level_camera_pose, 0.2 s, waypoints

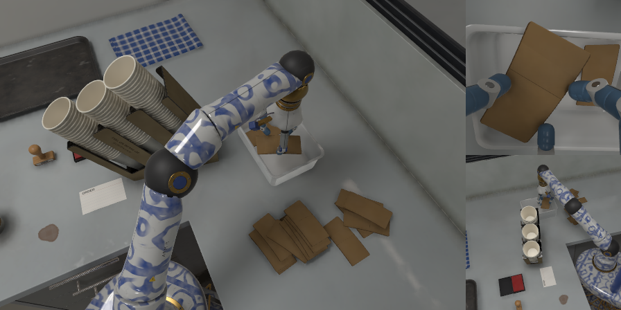R 107 703 479, -4 100 1, -1 -1 100, 57, tips 0 -42 146, 28 19 145, -28 20 145. Base. Camera 831, -2 86 52, 100 3 0
R527676370496600501499499600057t500500500i500500500m500500500 B500500500

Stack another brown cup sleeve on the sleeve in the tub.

R519676382497600505471494596043t500507499i497495499m502495499
